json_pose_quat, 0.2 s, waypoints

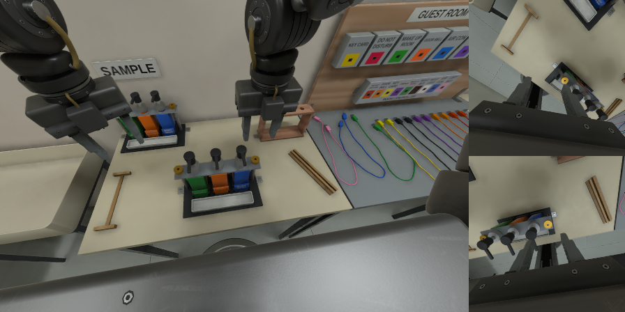R 368 -107 1049, 0 1 -100, 0 -100 -1, 54. L 363 192 1066, 0 0 -100, 46 -89 0, 61. Base. Camera 122 -10 1316, 58 -9 -81, -15 -99 0
{"right": {"position": [0.368, -0.107, 1.049], "rotation": [0.003, -1.000, -0.002, 0.001], "gripper": 0.054}, "left": {"position": [0.363, 0.192, 1.066], "rotation": [0.000, 0.971, 0.239, 0.000], "gripper": 0.061}, "base": [0.000, 0.000, 0.000]}

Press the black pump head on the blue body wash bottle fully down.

{"right": {"position": [0.367, -0.158, 1.063], "rotation": [0.002, -1.000, -0.003, 0.002], "gripper": 0.058}, "left": {"position": [0.363, 0.191, 1.066], "rotation": [-0.003, 0.971, 0.239, 0.000]}}
